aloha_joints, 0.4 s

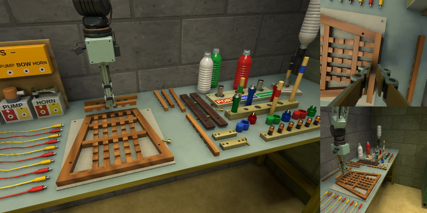R joints 23 57 90 0 32 67, 835 -341 86, 2 -1 -100, 100 -1 2, 15. Torso joints 221. Base. Camera 152 -356 429, 84 -23 -50, -27 -96 -2
[0.401, 0.986, 1.566, 0.003, 0.564, 1.173, 0.08, 0.221, 0.000, 0.000, 0.000]

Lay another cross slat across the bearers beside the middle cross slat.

[0.447, 0.920, 1.775, -0.006, 0.445, 1.135, 0.00, 0.221, 0.000, 0.000, 0.000]
